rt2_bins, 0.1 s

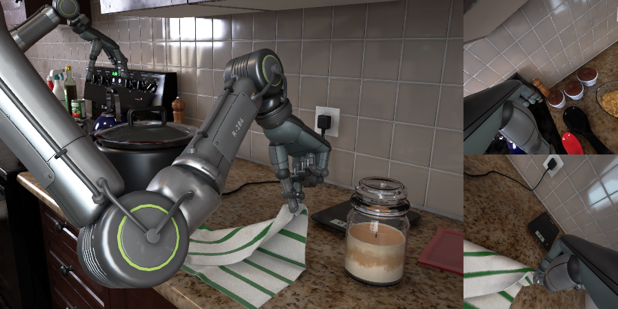R 593 -417 127, -13 -25 -96, 99 4 -15, 0, tips 18 48 149, 19 64 150, 8 53 75, -12 51 67, -26 49 61. L 688 496 307, 0 0 -100, -100 0 0, 114, tips 18 13 147, 25 -124 148, 5 -124 149, -15 -125 145, -33 -123 122. Camera 37 -846 403, 66 71 -26, 73 -68 0

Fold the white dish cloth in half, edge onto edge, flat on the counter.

0 138 128 125 122 130 116 255 128 128 128 128 128 128 128 128 128 128 128 128 128 128 128 128 128 128 128 128 128 0 128 128 128 128 128 128 128 128 128 128 128 128 128 128 128
